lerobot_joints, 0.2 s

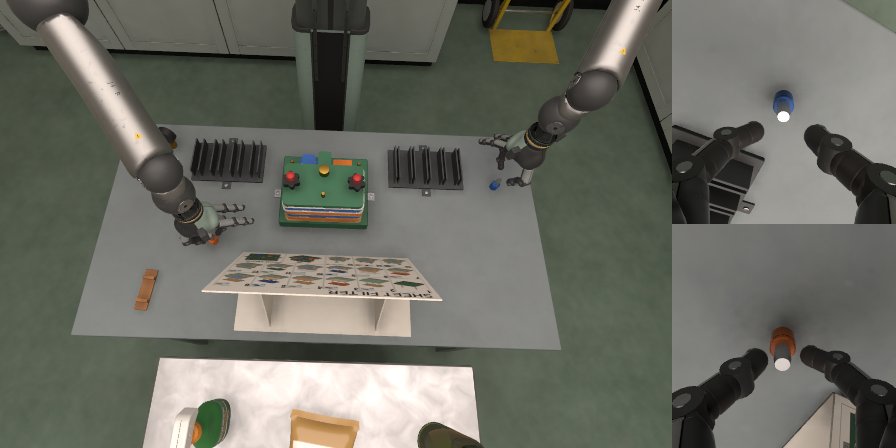R joints 86 33 -125 77 -53 5 12, 570 -274 42, 0 0 -100, -56 83 0, 24, tips 0 -21 145, 23 100 132, 0 20 147, -23 102 129. L joints 92 79 -124 106 -58 -8 -44, 381 475 81, 0 0 -100, 93 37 0, 30, tips 0 25 145, 23 -103 129, 0 -23 146, -23 -102 129. Torso joints 862. Base. Camera 869 26 906, -37 1 -93, -3 100 3
{"right_j1.pos": 86.1, "right_j2.pos": 32.8, "right_j3.pos": -124.6, "right_j4.pos": 76.7, "right_j5.pos": -53.5, "right_j6.pos": 4.6, "right_j7.pos": 12.4, "right_grip.pos": 19, "right_thumb_x.pos": 0.0, "right_thumb_y.pos": -21.3, "right_thumb_z.pos": 144.5, "right_index_x.pos": 23.0, "right_index_y.pos": 100.0, "right_index_z.pos": 131.6, "right_middle_x.pos": 0.0, "right_middle_y.pos": 20.0, "right_middle_z.pos": 146.8, "right_ring_x.pos": -23.0, "right_ring_y.pos": 102.2, "right_ring_z.pos": 129.2, "left_j1.pos": 91.9, "left_j2.pos": 79.4, "left_j3.pos": -124.3, "left_j4.pos": 106.0, "left_j5.pos": -58.4, "left_j6.pos": -8.4, "left_j7.pos": -44.2, "left_grip.pos": 23, "left_thumb_x.pos": 0.0, "left_thumb_y.pos": 24.6, "left_thumb_z.pos": 144.9, "left_index_x.pos": 23.0, "left_index_y.pos": -102.6, "left_index_z.pos": 129.2, "left_middle_x.pos": 0.0, "left_middle_y.pos": -22.6, "left_middle_z.pos": 146.5, "left_ring_x.pos": -23.0, "left_ring_y.pos": -102.0, "left_ring_z.pos": 129.0, "t1.pos": 862.0, "forward.pos": 0.0, "left.pos": 0.0, "turn_left.pos": 0.0}

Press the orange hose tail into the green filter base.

{"right_j1.pos": 85.8, "right_j2.pos": 32.7, "right_j3.pos": -124.6, "right_j4.pos": 76.3, "right_j5.pos": -53.2, "right_j6.pos": 4.5, "right_j7.pos": 12.3, "right_grip.pos": 19, "right_thumb_x.pos": 0.0, "right_thumb_y.pos": -22.0, "right_thumb_z.pos": 144.6, "right_index_x.pos": 23.0, "right_index_y.pos": 103.1, "right_index_z.pos": 128.4, "right_middle_x.pos": 0.0, "right_middle_y.pos": 20.0, "right_middle_z.pos": 146.9, "right_ring_x.pos": -23.0, "right_ring_y.pos": 103.1, "right_ring_z.pos": 129.5, "left_j1.pos": 91.9, "left_j2.pos": 79.5, "left_j3.pos": -124.3, "left_j4.pos": 106.0, "left_j5.pos": -58.4, "left_j6.pos": -8.4, "left_j7.pos": -44.2, "left_grip.pos": 24, "left_thumb_x.pos": 0.0, "left_thumb_y.pos": 24.5, "left_thumb_z.pos": 145.0, "left_index_x.pos": 23.0, "left_index_y.pos": -102.3, "left_index_z.pos": 129.3, "left_middle_x.pos": 0.0, "left_middle_y.pos": -23.4, "left_middle_z.pos": 146.6, "left_ring_x.pos": -23.0, "left_ring_y.pos": -102.1, "left_ring_z.pos": 128.9, "t1.pos": 862.0, "forward.pos": 0.1, "left.pos": 0.1, "turn_left.pos": 0.0}
